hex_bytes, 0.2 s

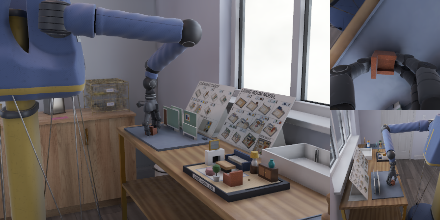R -83 477 2021, 1 100 2, 46 -2 89, 45, tips 0 -37 176, 15 31 177, -15 30 178. Base. Camera 508, 0 18 98, 100 2 0

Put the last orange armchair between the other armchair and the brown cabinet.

80880476E800800800CE1800800800800800800800800800800800800
